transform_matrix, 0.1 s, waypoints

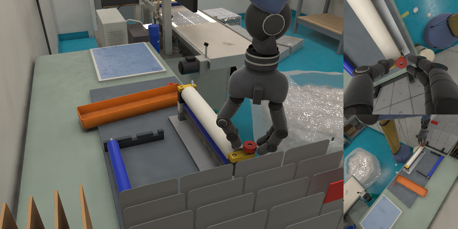R 618 -330 1031, 0 0 -100, -74 67 0, 31, tips 0 -28 177, 15 26 178, -15 26 178. Base. Camera 1008 55 1442, -39 -74 -54, -88 47 -2
matrix: -0.669 -0.743 0.000 0.618 -0.743 0.669 0.004 -0.330 -0.003 0.003 -1.000 1.031; gripper: 0.031; thumb: 0.000 -0.028 0.177; index: 0.015 0.026 0.178; middle: -0.015 0.026 0.178
base: 0.000 0.000 0.000

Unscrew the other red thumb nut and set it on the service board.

matrix: -0.972 -0.234 -0.002 0.617 -0.234 0.972 0.000 -0.330 0.002 0.001 -1.000 1.030; thumb: 0.000 -0.027 0.177; index: 0.015 0.025 0.178
base: 0.000 0.000 -0.001
